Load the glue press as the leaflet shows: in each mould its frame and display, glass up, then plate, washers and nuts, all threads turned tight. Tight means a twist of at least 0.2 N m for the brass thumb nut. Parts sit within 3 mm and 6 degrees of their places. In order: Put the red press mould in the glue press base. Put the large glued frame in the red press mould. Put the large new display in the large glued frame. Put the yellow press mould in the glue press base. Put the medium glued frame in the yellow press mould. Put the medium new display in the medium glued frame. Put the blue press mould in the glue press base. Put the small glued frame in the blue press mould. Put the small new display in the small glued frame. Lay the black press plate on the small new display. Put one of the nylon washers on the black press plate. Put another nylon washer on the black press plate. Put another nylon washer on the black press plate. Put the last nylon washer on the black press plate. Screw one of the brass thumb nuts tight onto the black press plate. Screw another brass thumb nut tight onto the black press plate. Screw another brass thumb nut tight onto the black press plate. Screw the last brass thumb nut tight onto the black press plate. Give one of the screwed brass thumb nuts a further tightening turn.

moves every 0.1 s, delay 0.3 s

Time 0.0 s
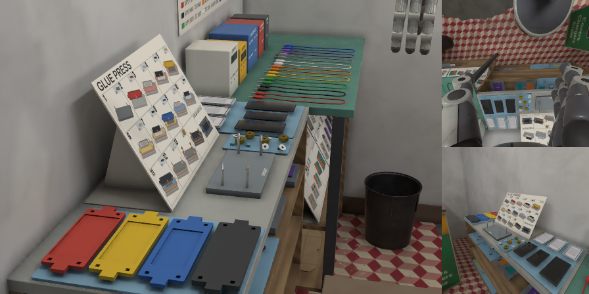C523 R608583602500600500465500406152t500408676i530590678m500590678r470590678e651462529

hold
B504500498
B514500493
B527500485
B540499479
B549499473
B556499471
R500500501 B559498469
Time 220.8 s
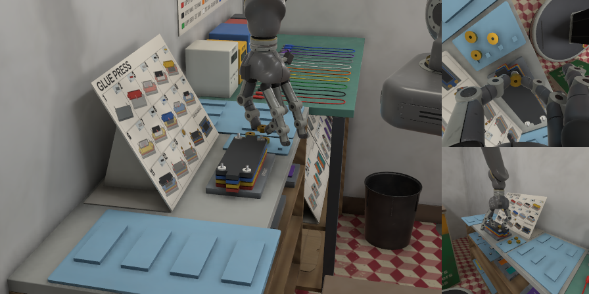C523 R522631588500600500569500427018t500479675i530595676m500520677r470596676e581483593

R500504500
R500505500
R500505500
R500505500
hold
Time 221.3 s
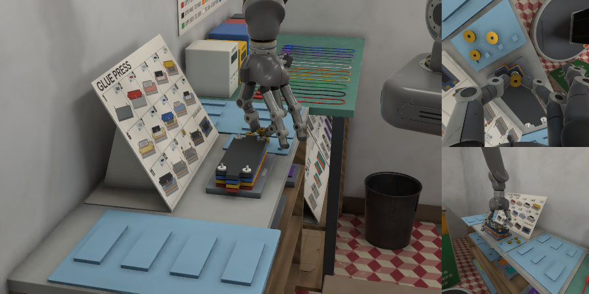C523 R521633588500600500569500427018t500479675i530595676m500520677r470596676e579484593

hold
R501500500t500514495m500482494r500498501
hold
R501500500500502501500
R501500500500512501500
R501500500500525500500
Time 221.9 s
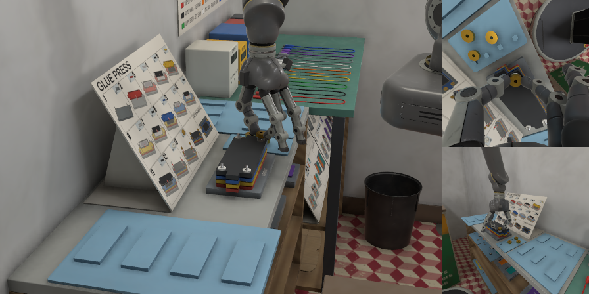C523 R521634588500600500569500427018t500479675i530595676m500520677r470596676e578485594

R501500500500539500500
R501500500500549500500
R501500500500553500500
R500500500500554500500
R501500500500554500500
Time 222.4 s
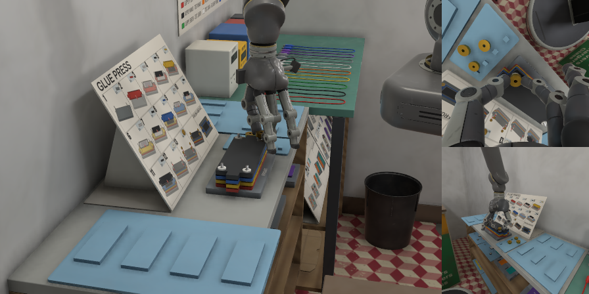C523 R521634588499600500538500407018t500479675i530595676m500520677r470594677e576483591

R500500499500553500500
R500500499500552500500
R500500500500552500500
R500500500500553500500
R500500500500553500500
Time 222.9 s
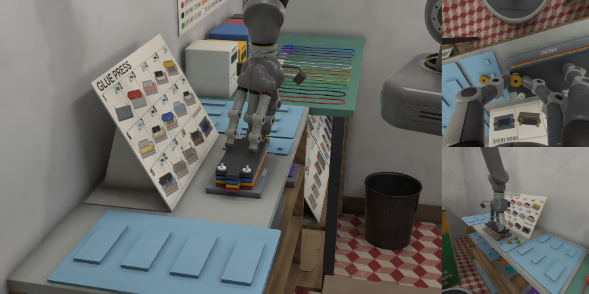C523 R521634588500600500439500421018t500479675i530595676m500520678r470594677e571480582

R500500500500552500500
R500500500500552500500
R500500500500552500500
R500500500500553500500
R499500500500552500500
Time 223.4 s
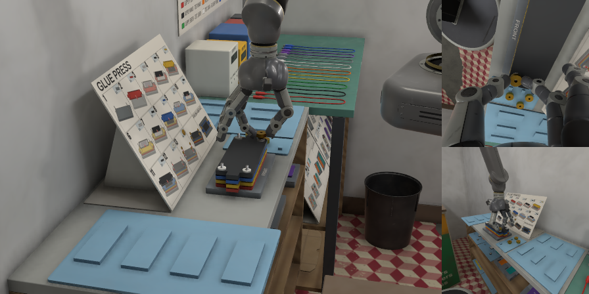C523 R521635588499600500401499512018t500479675i530595676m500521678r470594677e567478573

R500500500500552500500
R500500500500552500500
R500500501500552500500
R500500501500553500500
R500500501500553500500
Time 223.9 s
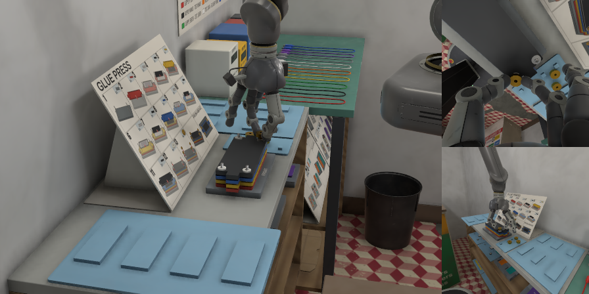C523 R521635588500600500459500591018t500479675i530595676m500520678r470594677e562478564

R500500500500552500500
R500500500500552500500
R501500500500553500500e492503486
R501501500500553500500
R501501500500552500500
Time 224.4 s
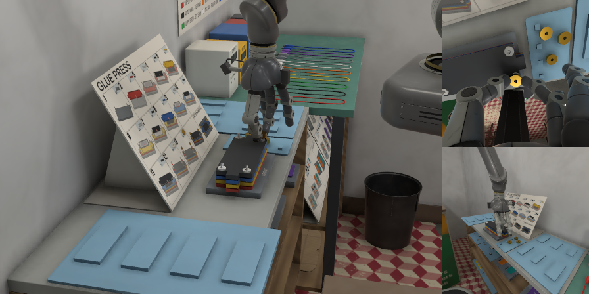C523 R521635588500600500558500581018t500479675i530595676m500520678r470594677e556479554

R501500500500552500500
R501500500500553500500
R501500500500553500500
R501501500500552500500
R501501499500552500500
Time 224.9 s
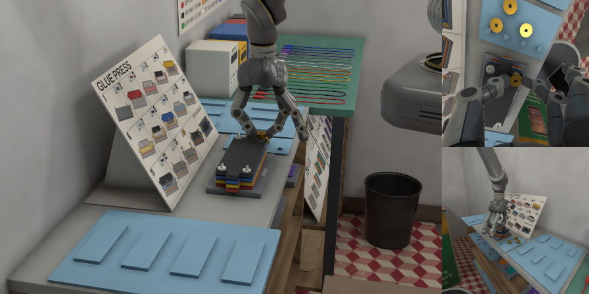C523 R521635588500600500600500492018t500479675i530595676m500520678r470594677e551482544

R501500499500553500500
R501501499500550500500
R501501499500538500500e486520471
R501501499500526499500e483528464
R501501499500518499500e482535461
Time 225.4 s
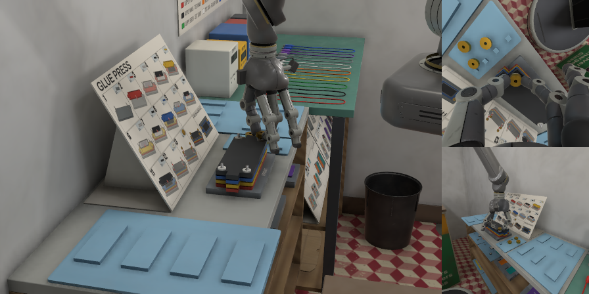C523 R521635588500600500543500410018t500479675i530595676m500520678r470594677e545488531

R500500499500509500500e489525474
hold
hold
R501500499500500500500t500510496m500487496e499503497
R500499499500498500500t500503499m500496499e498507493
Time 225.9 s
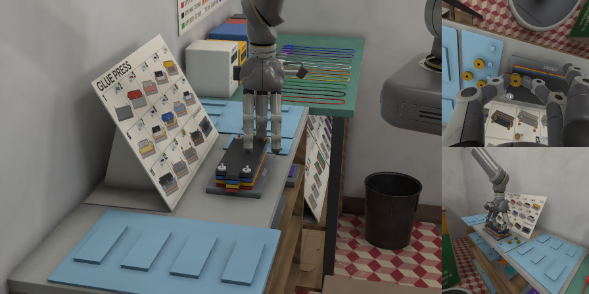C523 R521635588500600500495500400018t500479675i530595676m500520678r470594677e537502514

R500500499500487500500t500499500m500501500e499505495
R501501499500474500500t500498500m500502500
R501501500500461500500t500497500m500503500
R500501500500451500500m500503500
R500500500500447500500
